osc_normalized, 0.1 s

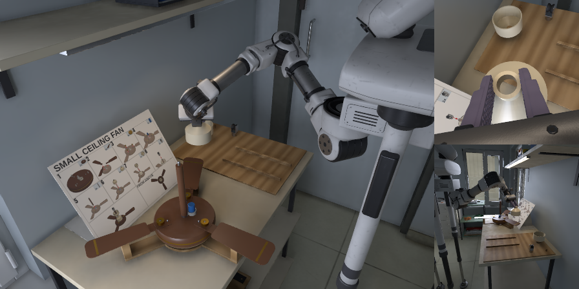R 724 28 1064, 43 -61 -67, -82 -58 0, 30. Base. Camera 102 836 1624, 46 -69 -55, -84 -54 -2

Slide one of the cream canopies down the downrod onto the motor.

[-0.066, 0.136, 0.087, 0.001, -0.006, 0.114, 0.99, 0.000, 0.000, 0.000]
